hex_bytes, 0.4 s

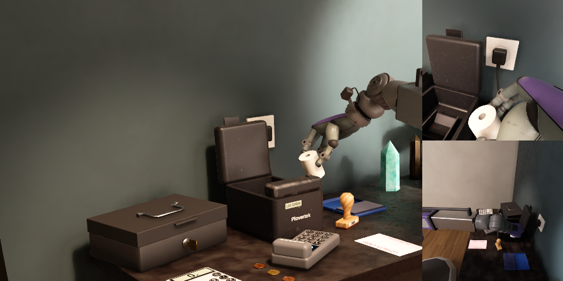R 221 348 1621, -49 83 -27, -51 -2 86, 37, tips 15 20 122, 24 72 123, 6 71 123, -8 29 65, -17 31 57. Camera 492, -1 18 98, 100 5 0

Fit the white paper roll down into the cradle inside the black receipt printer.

9C58117C17DD4967DFC34800800800800800800800800800800800800800800800
